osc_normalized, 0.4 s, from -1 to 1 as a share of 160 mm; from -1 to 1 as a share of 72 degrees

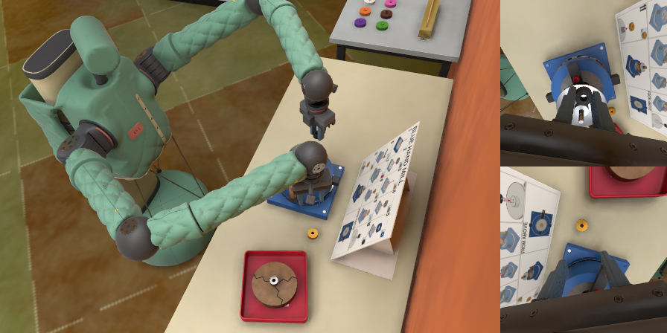R 898 -146 185, 0 0 -100, -85 -53 0, 53. L 849 60 243, 0 0 -100, 87 -49 0, 24. Base. Camera 1124 -789 1288, -33 50 -80, 91 40 -12

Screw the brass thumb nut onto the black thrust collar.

[0.059, -0.135, -0.377, 0.000, -0.004, 0.227, 0.04, -0.111, -0.308, 0.083, 0.002, 0.000, 0.000, 1.00, 0.000, 0.000, 0.000]
